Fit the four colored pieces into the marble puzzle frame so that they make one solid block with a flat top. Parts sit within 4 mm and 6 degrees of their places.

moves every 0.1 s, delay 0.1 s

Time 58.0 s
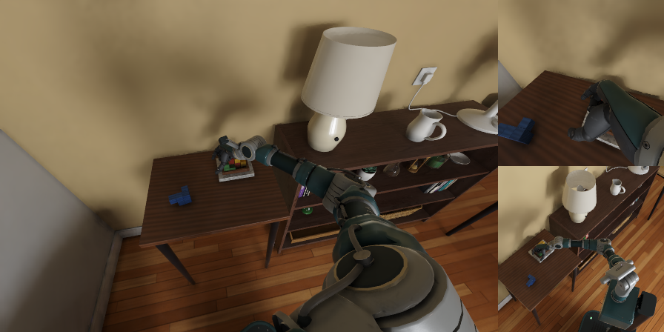C547 R462647384443580481469501595045t515505624i515588625m506544574r490540566l479539559e560600317 E466547

R461506461501496501500
R464507464501496501500
R473508473500497500500
R482508482500498500500
R492505491
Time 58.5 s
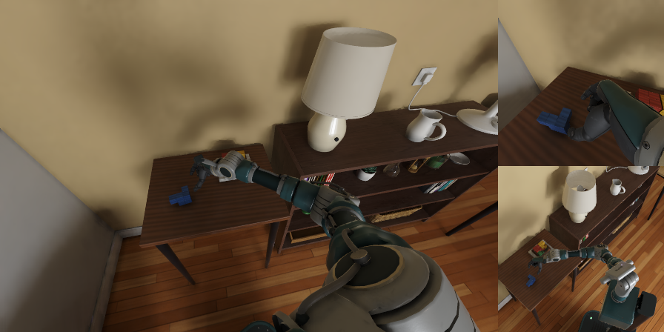C547 R445650368443579478464500593045t515505624i515588625m506544574r490540566l479539559e553608314 E466547

hold
hold
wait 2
R499500499
hold
hold
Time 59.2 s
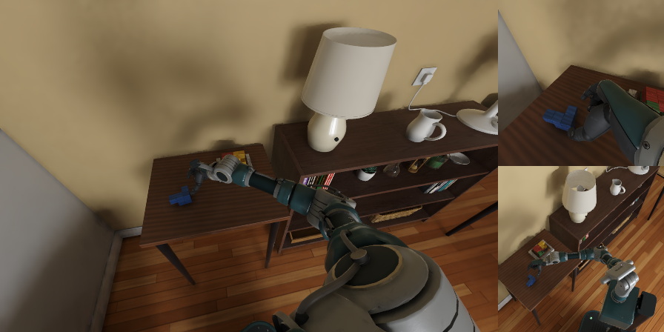C547 R444651367443579477463500593045t515505624i515588625m506544574r490540566l479539559e553608313 E466547

hold
R496505497
R492511495500499500500
R488516492
R488516492t500503500i500498500
R490514493t500505500i500496500
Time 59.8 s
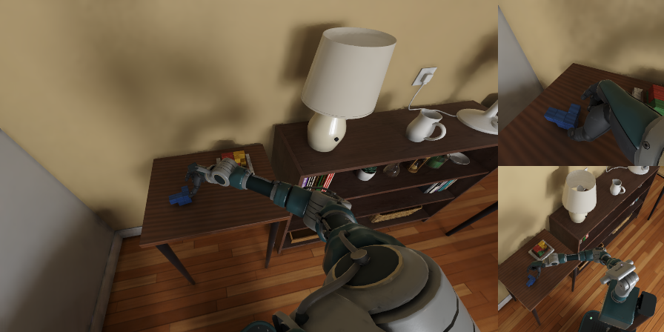C547 R441656365443579477462500592045t515505624i515588625m506544574r490540566l479539559e549611312 E466547

R493510496t500505500i500496500
Rt500505500i500496500
Rt500504500i500495500
R500499499500500500500t500504500i500495500
Rt500504500i500495500
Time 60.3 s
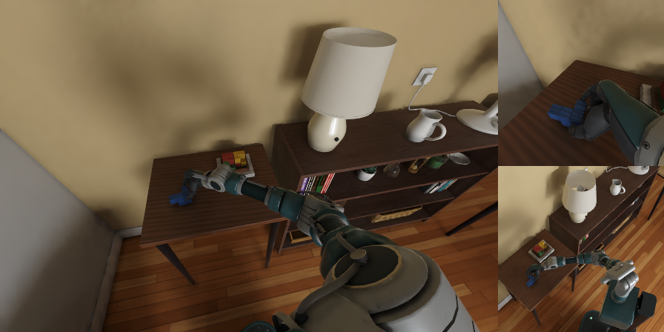C547 R438660364443579477462500593034t515513624i515581626m506544574r490540566l479539559e547612311 E466547

R500500499i500495500
Rt500504500i500499500
Ri501496500
Rt501508499i501491499m500500497r500501498l500500498
Rt501512499i501486498r500500497
Rm500500497l501500497
Rt500514498i501486498m500500497r500500497
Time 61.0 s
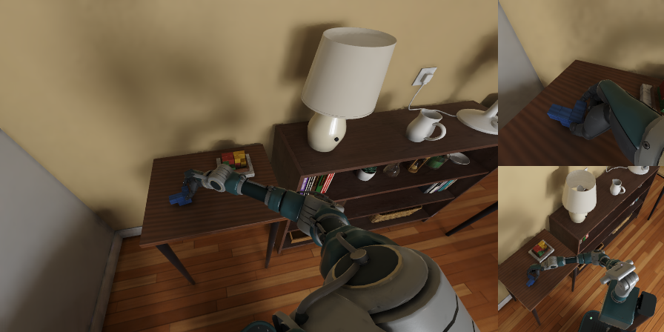C547 R438660364443579477462500592030t515516624i515577625m506544571r490540564l478539557e547612311 E466547

R500495499m500500497r500500497l501501498
R501486499m500500497r500500497l500501498
R508477504
R519472511500502500500t502513498m500500497r500500497l500500498
R530471518500503500500
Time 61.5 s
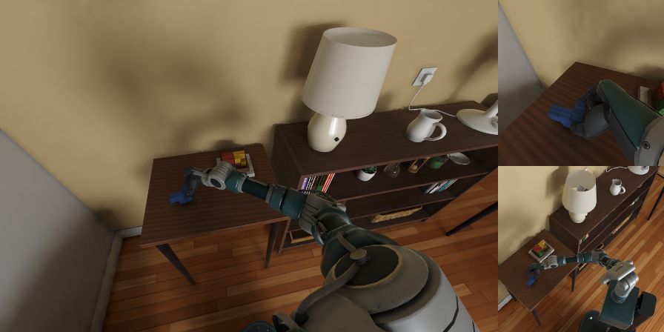C547 R441654365443579477462500593029t514516624i515577625m506544567r491540560l479540554e551609313 E466547

R537473522500503500500m500500497r500501498l500501498e529478510
R541476525500503500500
R543479526500503500500m500501498r499501499l500501499
R544481527500503500500
R545484527500504500500
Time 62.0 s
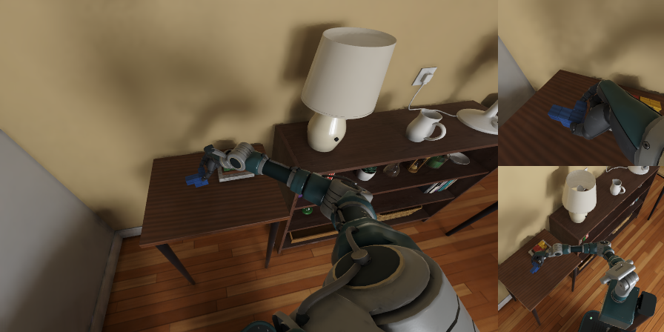C547 R460643378442579480468500595030t515516624i515577625m506544563r490541557l478541552e565599316 E466547

R545486528500504501500t501513498r500501499l500500499
R545490527500504500500
R545493528501504500500
R546498527500504500500
R542506525500503500500
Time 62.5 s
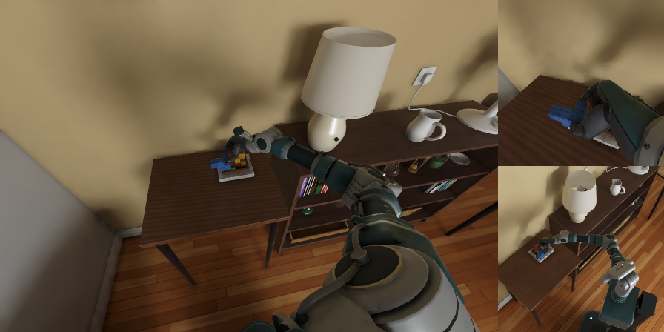C547 R483638393440579484475500597030t515516624i515577625m506545563r490542556l478542551e575591316 E466547

R534515520500503500500
R522519513
R511516506
R503510501
hold
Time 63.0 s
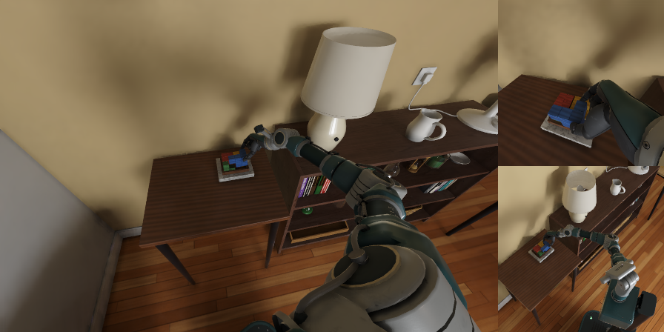C547 R495645401440579486478500597030t515516624i515577625m506545563r490542556l478542551e574593315 E466547

hold
hold
hold
hold
R500500501500500501500
R500501503500500502500
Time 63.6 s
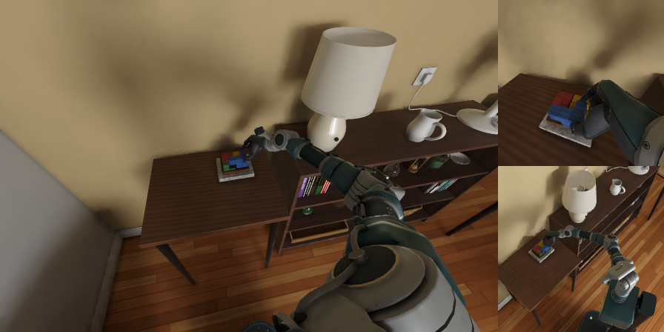C547 R495646402440578486478500597030t515516624i515577625m506545563r490542556l478542551e573594315 E466547

R500502504500500502500
R500502504500500502500
R500502503500500503500
R499503502
R499504499e496501502
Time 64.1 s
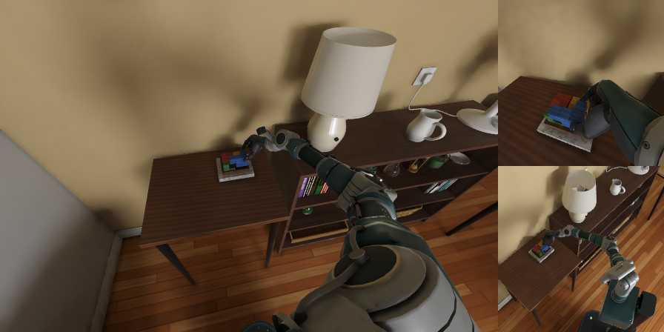C547 R496647404436576486478500597030t515516624i515577625m506545563r490542556l478542551e571596315 E466547

R499504498
R500504499
R498505500
R497504500
R498504499
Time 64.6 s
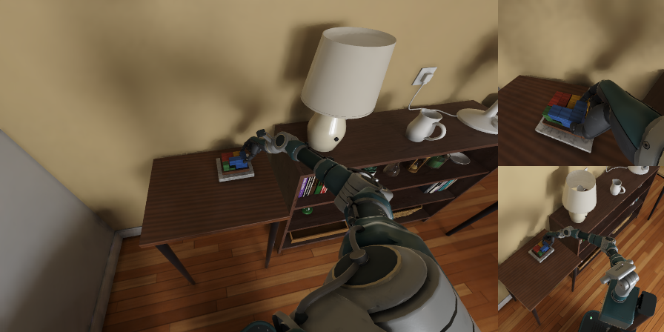C547 R495650404436576486478499597030t515516624i515577625m506545563r490542556l478542551e568597316 E466547

R500505498
R500504498
hold
hold
Rt500510499i501490499r500501500
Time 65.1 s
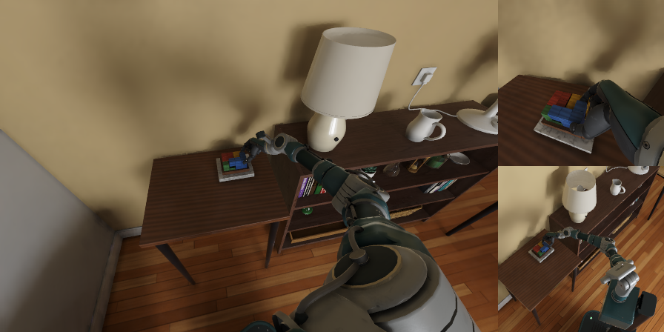C547 R495652405436576486478499597030t515516624i515577625m506545563r490542556l478542551e567598316 E466547

R500500498t500503500i500497500r500501500
R500499498t500499500i500501500r500499500
Ri500502500r500499500
Rt501499500i500503500
R499497499t501498500i500503500
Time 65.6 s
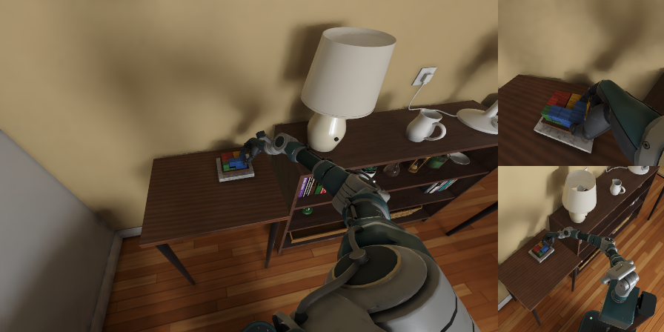C547 R495652404436576486478499597033t514513624i515578626m506545563r490542556l478541551e568598316 E466547

R499490499i499504500
R500481497t500498500m500500502r500500501l500499501
R502470490t500494500i500507500m500499505r500498503
R505464480t500489500i500512500m500500506r500499506l501498505
R508463468501500500500t500485500i500515500m500500506l501499504
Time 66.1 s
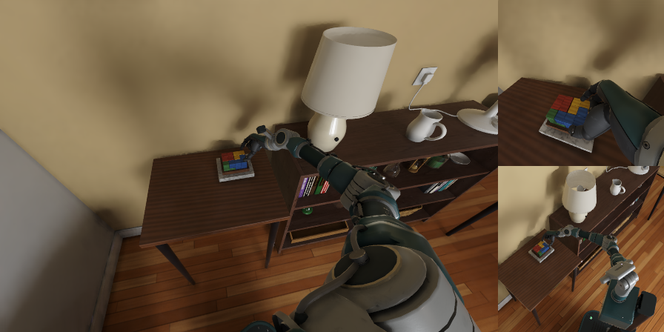C547 R496641401436576486478499598045t515506625i515588626m506544568r490540560l478540553e576592315 E466547

R510468459t500483499i500516499m500500505r500500503
R510474454t500487498i500512498m500499504r500500502l500500504
R510479455m500499503r500500502
R507485463r500500502l501499502
R504490473m500500501r500500502l500500501
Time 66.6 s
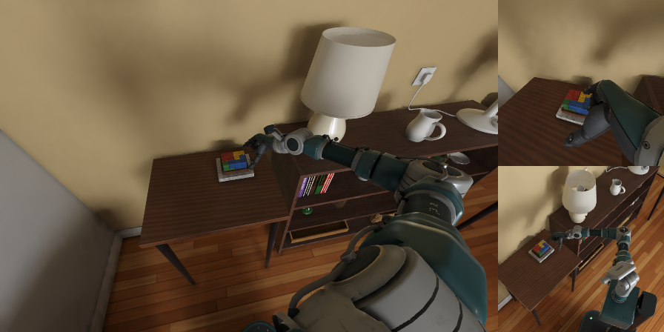C547 R501629382436576487478498598070t515488623i515605624m506543574r490540564l479539559e595574308 E466547

R501495485r500500502l500500501
hold
hold
hold
hold
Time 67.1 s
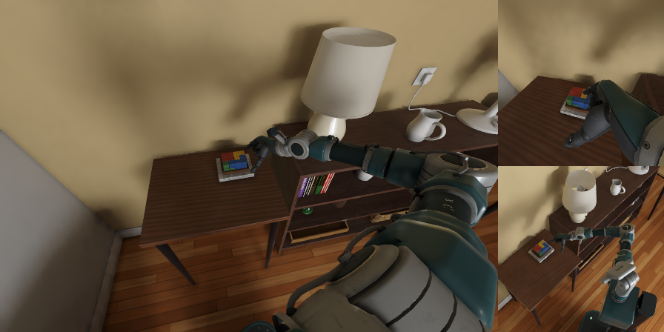C547 R502628378436576487478499598071t515488623i515605624m506543574r490540566l478539560e597570307 E466547

hold
R499499497
hold
hold
hold
hold
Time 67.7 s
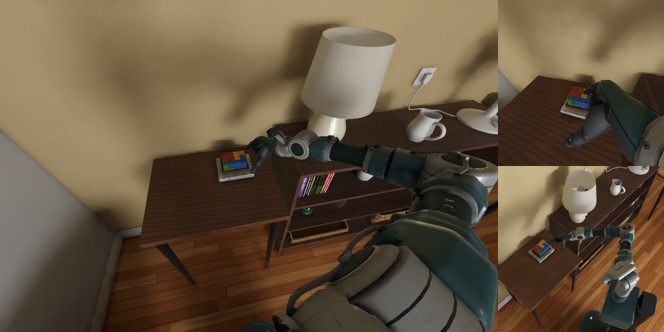C547 R502628378436576486478499598071t515488623i515605624m506543574r490540566l478539560e597570307 E466547

hold
hold
hold
hold
hold
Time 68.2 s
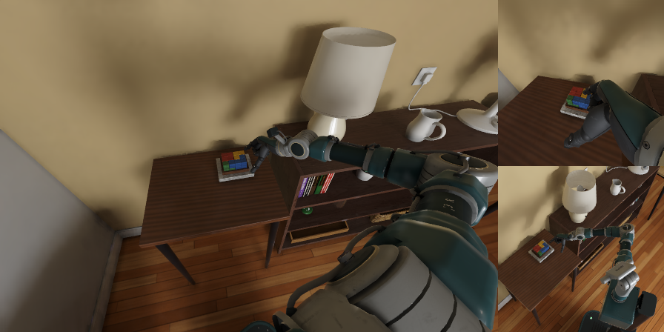C547 R502628378436576486478499598071t515488623i515605624m506543574r490540566l478539560e597570307 E466547

hold
hold
hold
hold
hold
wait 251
done
